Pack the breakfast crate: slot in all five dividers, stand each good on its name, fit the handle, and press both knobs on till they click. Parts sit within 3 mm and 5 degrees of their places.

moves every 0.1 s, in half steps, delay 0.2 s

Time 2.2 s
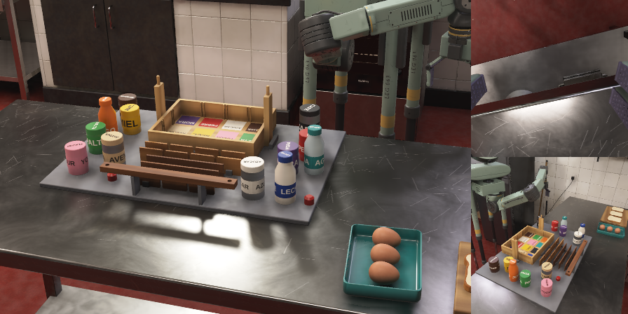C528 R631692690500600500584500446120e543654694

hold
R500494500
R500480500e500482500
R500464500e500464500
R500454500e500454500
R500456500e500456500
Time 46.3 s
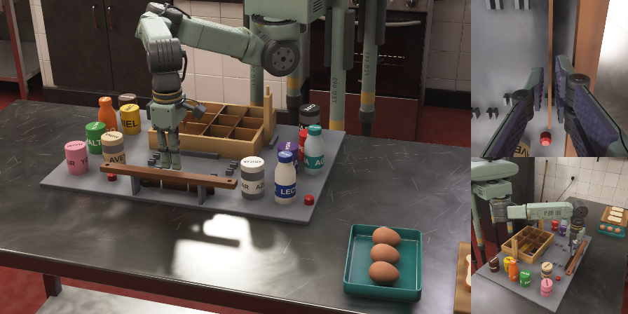C528 R453697615500600500470500405012e443647704

R498540500500502500500
R500530500500502500488
R500518500500500500500
R500508498
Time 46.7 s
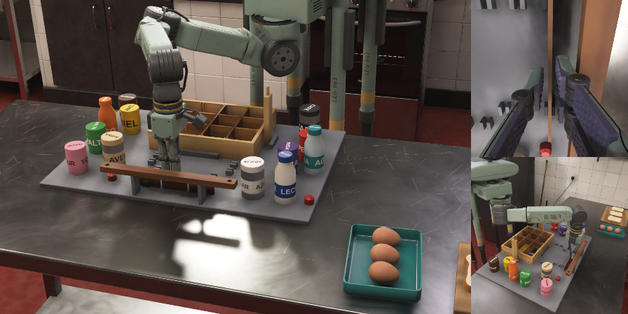C528 R453704615500600500469500405012e442649704

hold
hold
hold
hold
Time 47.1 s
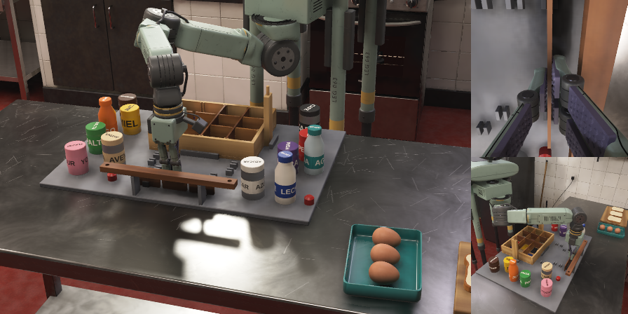C528 R453705615500600500469500405003e441650704

R500478500
R500456500
R501436504500498500500
R502432514500494500500
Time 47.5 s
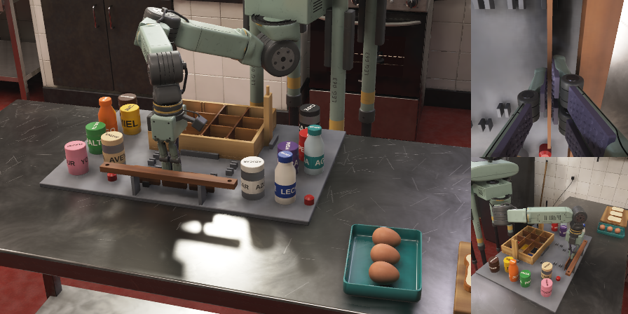C528 R453702615500600500469500405003e442650704

R502446536500484500500
R504462558500472500500
R506478566502466500500
R505488564502464500500
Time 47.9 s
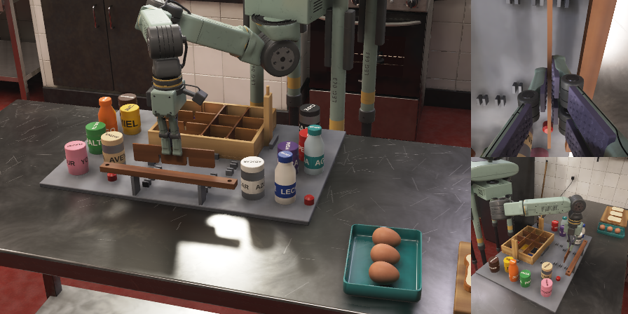C528 R454690620500600499478499402003e443644707

R505496560502462500500
R506498556502462498500
R506498554502462498500
R505496552500462500500
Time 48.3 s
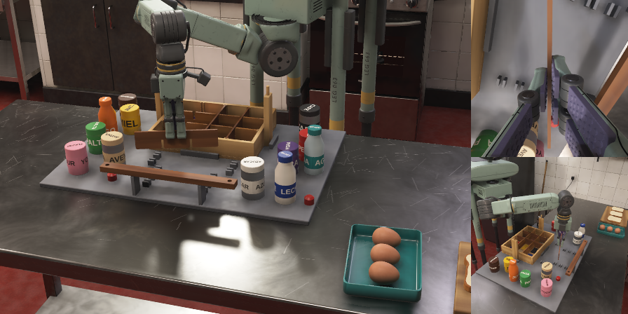C528 R455687634500600499505499400003e439643720

R505496550500464500500
R503498550502464500500e491506542
R503498550502462500500
R505496548502462498500
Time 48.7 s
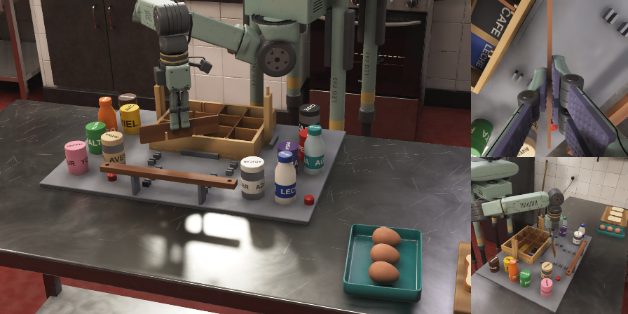C528 R456687645500600499533499406003e436645730

R505496550502462498500
R505498550500464500500
R505498552500464500500
R503496552500462500500e497514541
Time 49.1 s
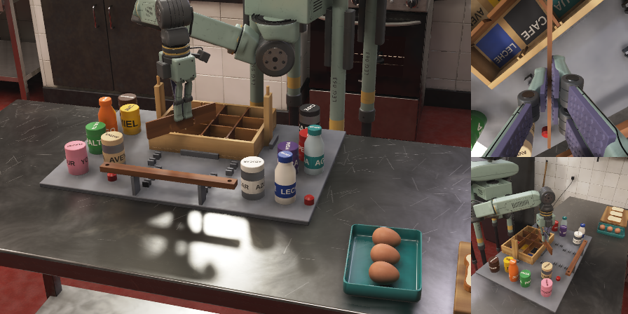C528 R456686656501600500558499419003e434648739

R503496552502462500500e507494552
R506498554502464500500e510490553
R506498558500462500500e505508552
R505500560500464500500e508508557
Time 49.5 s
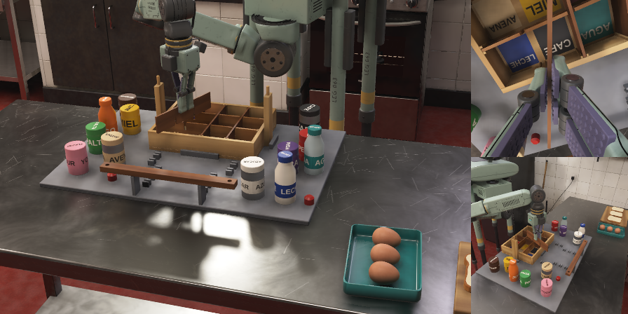C528 R457685667501600500579499438003e433650749

R505506562502466500500e516498564
R507512560502468500500e511512559
R504520544502478498500e503524542
R501524526502488498500e508508531
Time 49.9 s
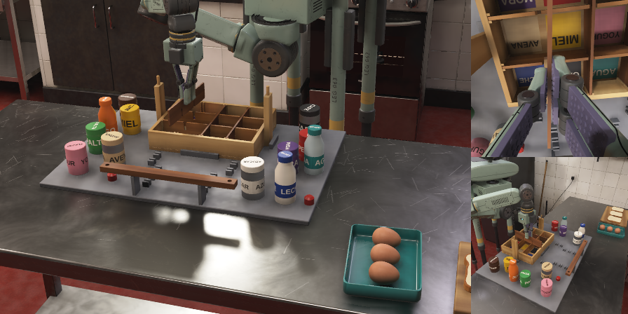C528 R458686681500600499592499462003e435651763

R500516512
hold
hold
R500500498
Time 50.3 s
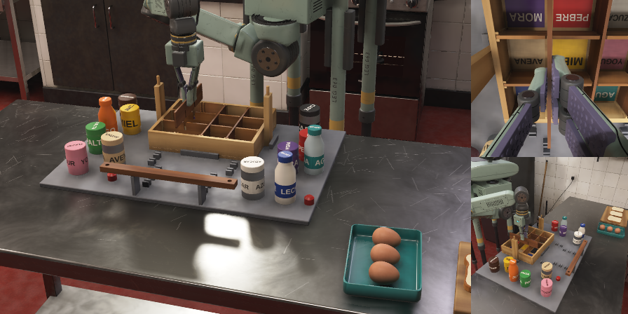C528 R459690686501600500595499470003e437653770

R500502498
R500508500
R500514500
R500516500
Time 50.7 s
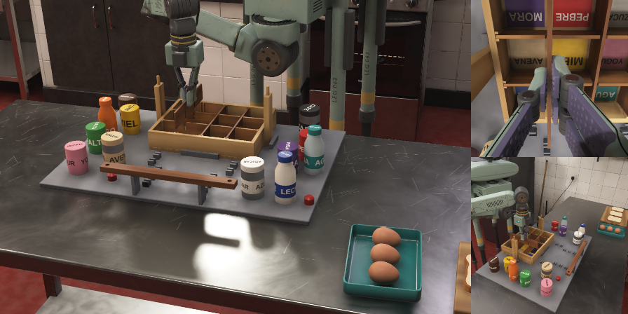C528 R459690686501600500595499469003e437654770

R500514500
R500520500
R500530500
R500538500
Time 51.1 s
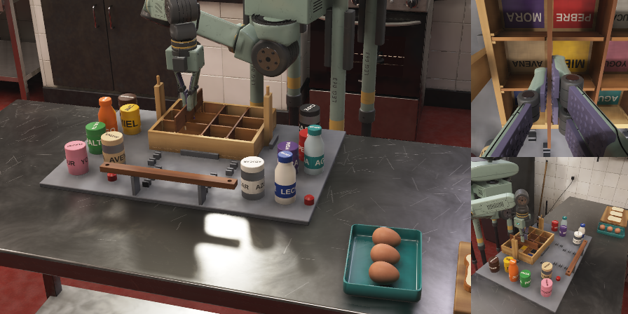C528 R459693686501600500595499469003e436655770

R500540500
R500532500
R500522500
R500510500
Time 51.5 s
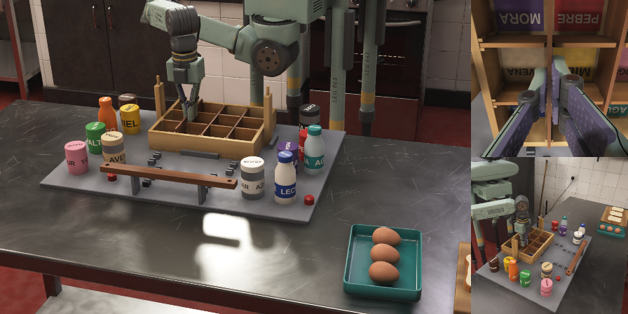C528 R459702686502600500595499469003e435659771

hold
hold
R500502500500500500510
R500502500500500500506
hold
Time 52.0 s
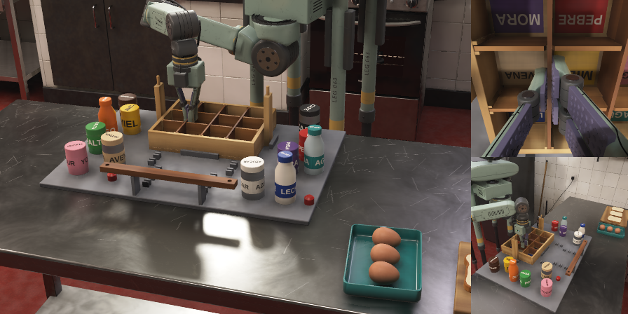C528 R459703686501600500595499469003e435661771

hold
R500488500500500500540e504486501
R500468498500500500540
R494448487500502500540
